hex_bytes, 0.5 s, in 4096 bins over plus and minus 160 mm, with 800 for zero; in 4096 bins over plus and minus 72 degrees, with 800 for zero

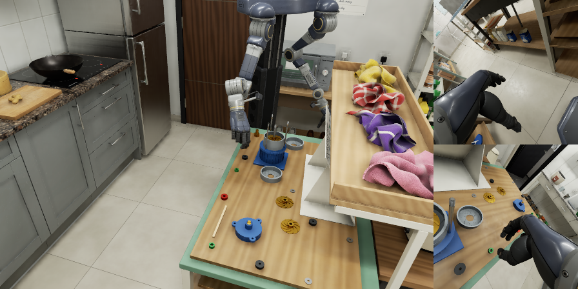R 120 704 1135, 0 100 1, 22 1 -98, 24, tips 15 27 124, 24 66 126, 6 66 125, -10 40 66, -21 39 60. L 721 986 1772, 0 100 0, -70 0 71, 96, tips 15 12 123, 21 -106 124, 4 -106 125, -13 -107 122, -28 -104 102. Base. Camera 1655, 1 53 85, 100 -2 0

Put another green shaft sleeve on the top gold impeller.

709849BC6800808786BED8008008008008008008008008008008008008008008008038027FE800800800000800800800800800800800800800800800800800800800800800800
